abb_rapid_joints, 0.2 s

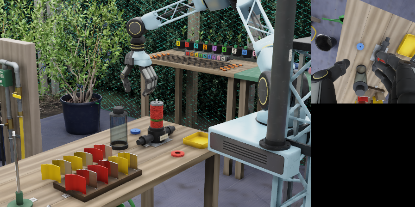R joints 35 51 61 90 -48 67 -168, 784 23 219, 0 0 -100, -92 -39 0, 75, tips 0 -50 176, 30 48 178, 0 48 178, -30 48 178. Torso joints 513. Camera -770 1302 745, 72 -64 -28, -66 -75 0
MoveAbsJ [35.4,51.3,60.5,90.4,-47.7,67.2,-167.7], vmax, fine, tool0;
g_MoveTo 74.9;
Set_thumb [0.0,-50.2,175.8];
Set_index [30.3,47.8,178.2];
Set_middle [0.0,48.0,178.3];
Set_ring [-30.3,47.9,178.3];
Set_torso [513.3];

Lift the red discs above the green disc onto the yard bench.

MoveAbsJ [40.0,46.7,62.6,99.1,-45.8,64.3,-165.9], vmax, fine, tool0;
g_MoveTo 74.4;
Set_thumb [0.0,-49.7,175.6];
Set_index [30.3,47.6,178.3];
Set_middle [0.0,48.2,178.2];
Set_ring [-30.3,48.5,178.1];
